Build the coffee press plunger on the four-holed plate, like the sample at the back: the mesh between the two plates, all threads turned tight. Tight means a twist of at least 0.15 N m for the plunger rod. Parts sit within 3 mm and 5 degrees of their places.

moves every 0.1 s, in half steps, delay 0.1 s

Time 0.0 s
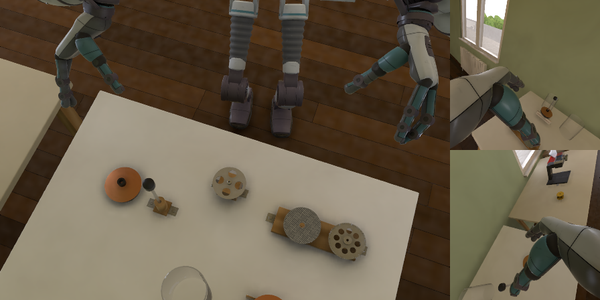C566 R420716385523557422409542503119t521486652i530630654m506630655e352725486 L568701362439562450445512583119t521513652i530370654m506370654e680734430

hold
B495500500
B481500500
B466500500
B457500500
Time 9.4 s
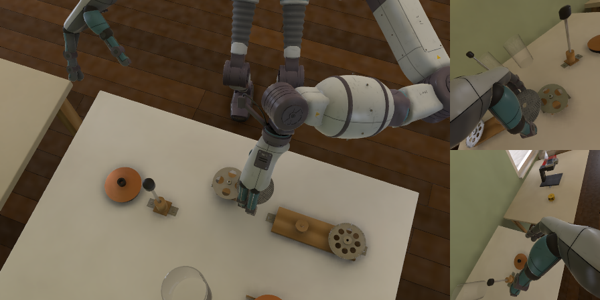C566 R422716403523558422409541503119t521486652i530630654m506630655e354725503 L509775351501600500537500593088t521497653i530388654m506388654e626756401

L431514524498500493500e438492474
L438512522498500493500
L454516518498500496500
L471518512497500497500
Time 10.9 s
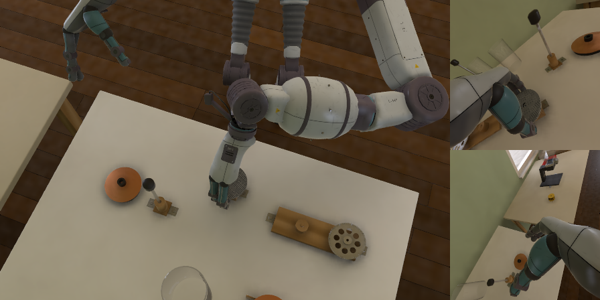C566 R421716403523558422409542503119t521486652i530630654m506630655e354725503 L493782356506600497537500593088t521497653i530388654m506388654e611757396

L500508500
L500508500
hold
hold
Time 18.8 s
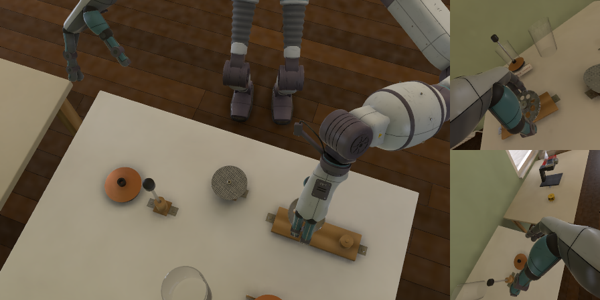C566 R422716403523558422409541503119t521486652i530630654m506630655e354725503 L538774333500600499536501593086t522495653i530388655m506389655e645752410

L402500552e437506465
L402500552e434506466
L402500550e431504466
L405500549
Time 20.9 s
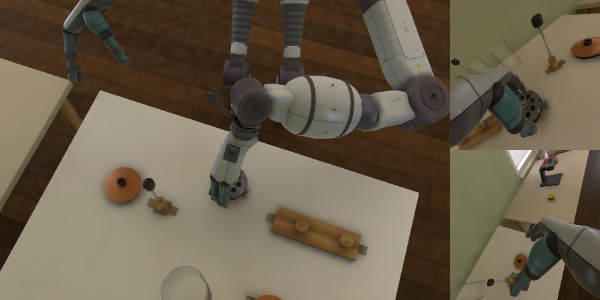C566 R421716403523558422409542503119t521486652i530630654m506630655e354725503 L493781356503600498537501593086t522495653i530388655m506389655e612757396

L500506500
L500506500
L500504500
hold
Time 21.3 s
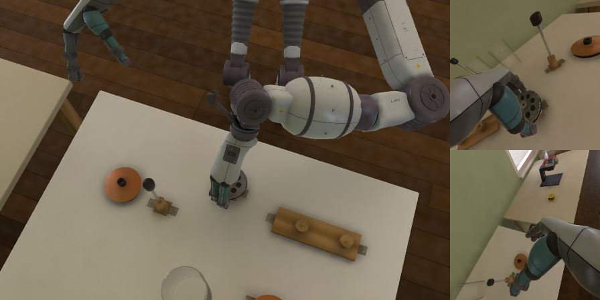C566 R421716403523558422409541503119t521486652i530630654m506630655e354725503 L493782356503600498537501593086t522495653i530388654m506389655e612758396

hold
L500502500
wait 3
Lt500497500i500502500m500501499
Lt500501500i500501500m500501500
Li500499500m500499500
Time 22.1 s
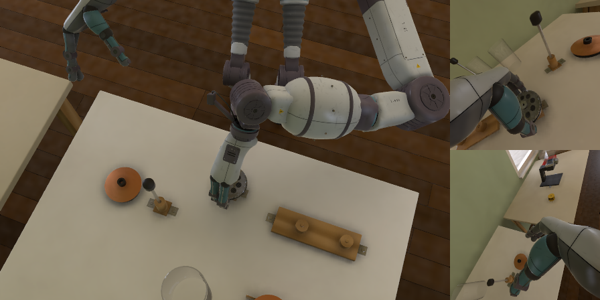C566 R421716403523558422409542503119t521486652i530630654m506630655e354725503 L493782356503600498537501593088t522496653i530388654m506388654e612758396

Li500499500
Lt500501500i500498500m500498500
Li500498500
Lt500505500i500495500m500495500
Lt500508500i500493500m500492500
hold
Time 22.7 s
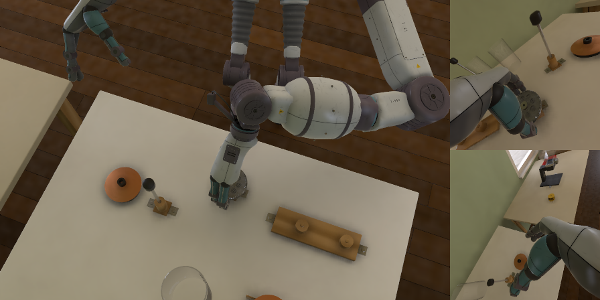C566 R421716403523558422409542503119t521486652i530630654m506630655e354725503 L493782356503600498537501593096t522500653i530383654m506384655e612758396

Lt500503500
Lm500499500
hold
L500492500
L500480500
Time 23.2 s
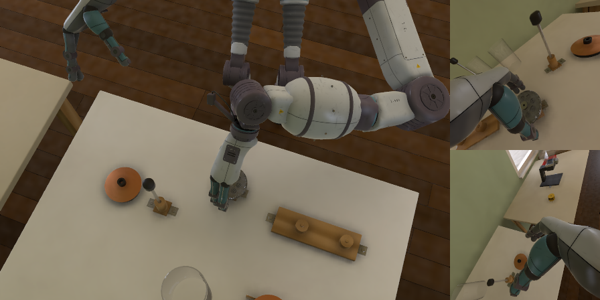C566 R421716403523558422409542503119t521486652i530630654m506630655e354725503 L493782356503600498537501593106t521505653i530379654m506379655e612758396

L500464500
L500452500
L500454500
L500466500e498476493
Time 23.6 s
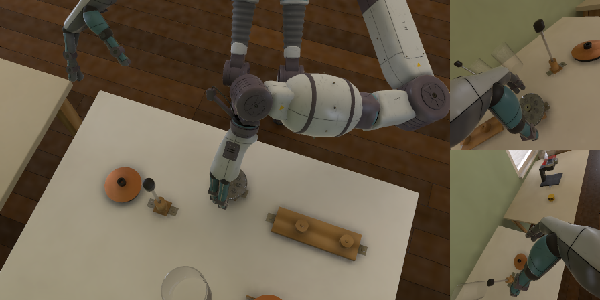C566 R421716403523558422409542503119t521486652i530630654m506630655e354725503 L493775356503600498537501593106t521505653i530379654m506379655e611754395

L500482500
L500492500
hold
hold
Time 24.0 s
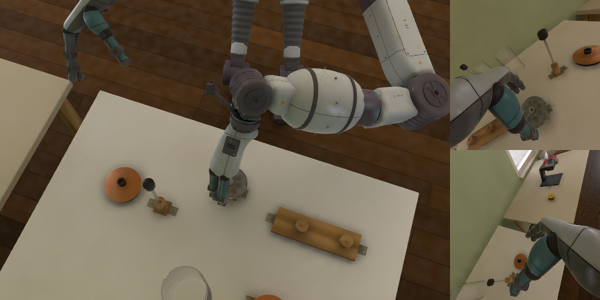C566 R421716403523558422409542503119t521486652i530630654m506630655e354725503 L493771356503600498537501593106t521505653i530379654m506379655e611752394

Rm500499500
Ri497500500m500482500
Ri494500500m500450485
Ri493500499m502433457
Ri494500499m503446442
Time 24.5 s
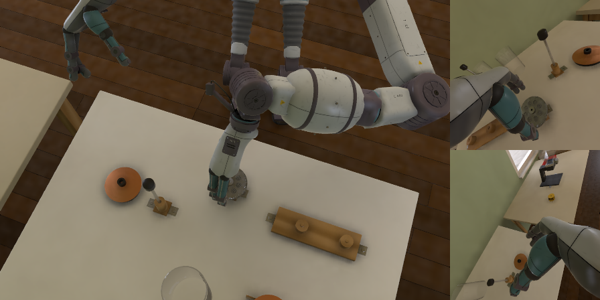C566 R421716403523558422409542503104t521486652i526629653m505594647e354725503 L493771356503600498537501593106t521505653i530379654m506379655e611752394

Rm503475455
Ri499500500
Rm500499494
hold
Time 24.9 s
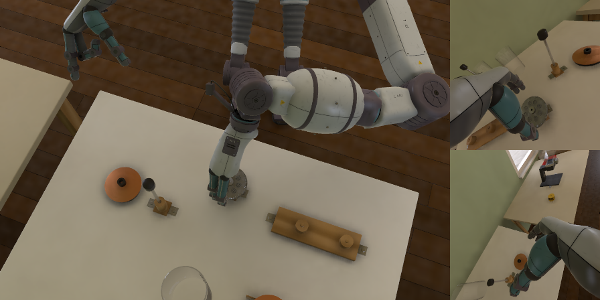C566 R421716403523558422409542503085t521486652i521629653m509555594e354725503 L493771356503600498537501593106t521505653i530379654m506379655e611752394

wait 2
R498512496500498503500t500503501i500490502 L507498498500498503500t500494500i500504500m500503500
R498528490500496506500t500507502i500487502 L515496498500494508500t500491500i500508500m500507500
R495554482501492511500t500510501i500485501 L532496497502490518500t500489500i500510500m500510500
R493576475499490516500t500511501i500488500 L544494496503486527500t500489500i500511500m500511500
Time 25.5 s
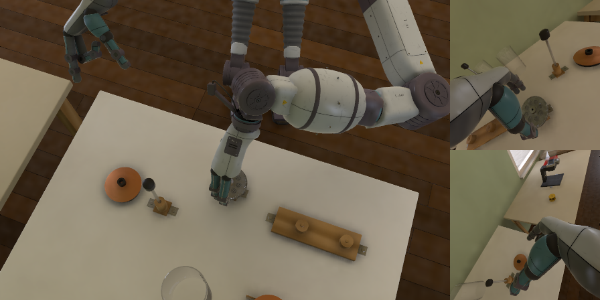C566 R421720401523558422408539502075t522490653i522618655m508555593e354726505 L495771356499600498535502594093t522498653i530385654m506384655e615754396

R491592471498488520500t500511500i500490500 L553494494503482530500t500489500i500511500m500511500
R491598468498486523500t500510500i500490500 L553492494503482532500t500488500i500511500m500511500
R487600467500486521500t500510500i500489500 L555494493503480532500t500489500i500511500m500511500e575534545
R490602467500486521500t500510500i500489500 L555494493505480534500t500490500i500511500m500511500e572532548
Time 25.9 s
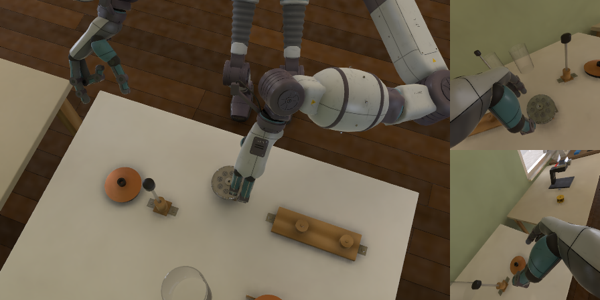C566 R419736396522561424404527494057t522503654i522606655m508555593e354728510 L503769355481598499524506597070t522487653i530397654m506396655e626760402

R490602469497486521500t500510500i500489500 L553494494505480534500t500491500i500511500m500511500e570532551
R490602469497484521500t500509499i501489500 L555494495503482532500t500491500i500510500m500511500
R490598469498486520500t500509500i500495500 L555494495503482532500t500493500i500505500m500505500
R493596469500488518500t499510500i500495500 L555494495503482532500t500498500i500503500m500504500
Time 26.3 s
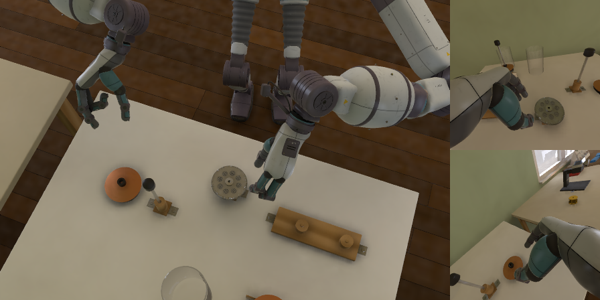C566 R417759388520565427402511482036t522516653i522591655m508555593e354733513 L515767354456590497507507600041t522474653i530412655m506411655e643768415

R497588468499490516500t500510500i500496500 L553496494503480532500t500498500
R498578469499492513500t500501500i500499500 L552496496503480532500t499500500i500502500
R500562473t500507499i501490499m500500498 L548498497505482531500t500496499i500504499m500503499e551520556
R503548479t500501500i500499500m500500499e504520474 L542498498503484527500t500499500i501500500m500501500e547514553
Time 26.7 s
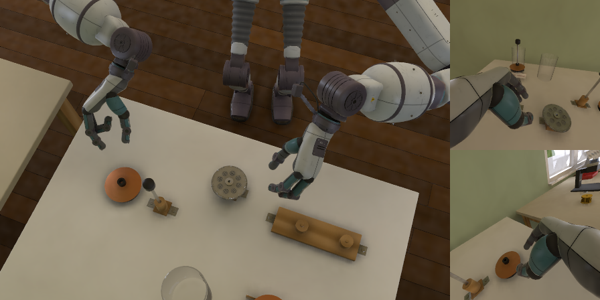C566 R416774383519567428403501476026t521525653i522588655m508555593e354737510 L523766353440579492493505600037t521472653i530414655m506413655e652773424

R503532484499500501500t500504500m500500501 L535498497501488523500i500499500
R502518489t500506499i500496499m500500501 L527498497501490517500
R500510494t501516497i502485497m500500497 L518500498502494513500m500499500
Rt500501500i500502500m500499500 L510498501500496508500
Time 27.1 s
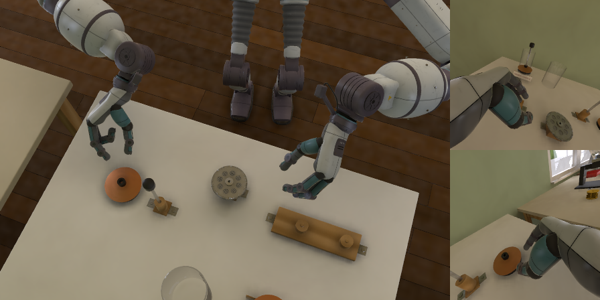C566 R417782379518567428403500475021t521528653i523585654m508554593e355740507 L531765352429569487484501599036t521471653i530414654m506414655e660775433

Ri499507501m500500501 L506500500
hold
hold
hold
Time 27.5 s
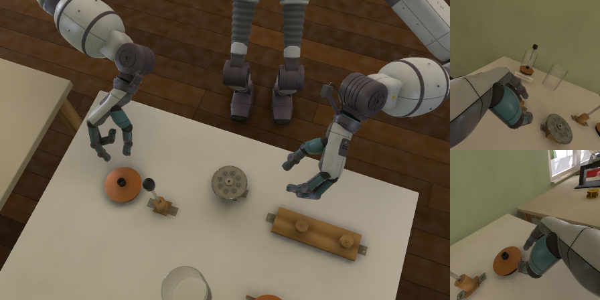C566 R417782379518566428403500475019t521531653i523585654m509554593e355741506 L532764352426566486482500598036t521471653i530414654m506414654e661776435

hold
R505498488
R507496474
R510496455
R512494441
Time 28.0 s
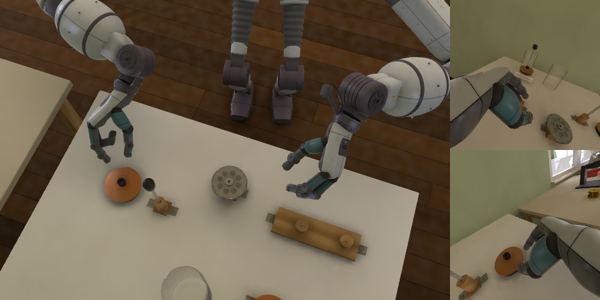C566 R418782376518567428403500475020t521530653i523586655m509554593e356743502 L532764352426566486482500598036t521471653i530414654m506414654e661776435

R513498440
R511502446
R508512461
R506518476
